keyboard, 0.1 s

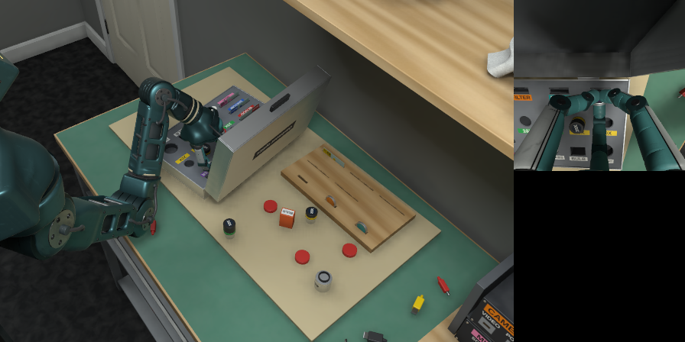R -98 953 875, 15 98 -8, -94 12 -31, 2, tips 0 -8 152, 6 4 152, -11 7 153. Base. Camera 1900, 1 75 67, 100 -1 0

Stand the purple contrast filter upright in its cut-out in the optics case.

> f2 x2
